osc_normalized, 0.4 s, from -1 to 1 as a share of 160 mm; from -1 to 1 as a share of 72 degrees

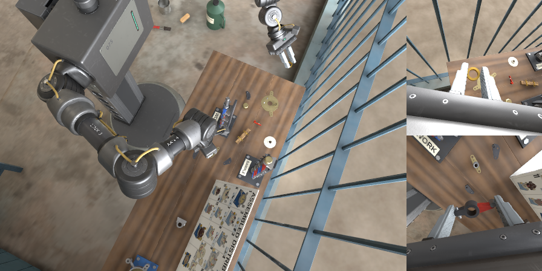R 509 -181 949, 0 0 -100, 86 -51 0, 72. L 692 286 987, 70 -32 -64, -41 -91 0, 24. Base. Camera 610 -393 2016, -11 23 -97, 91 42 0

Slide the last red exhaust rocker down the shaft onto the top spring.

[-0.100, 0.573, 0.496, -0.005, 0.000, -0.436, -0.13, -0.364, -0.059, 0.624, -0.001, -0.001, -0.103, 0.98, 0.000, 0.000, 0.000]
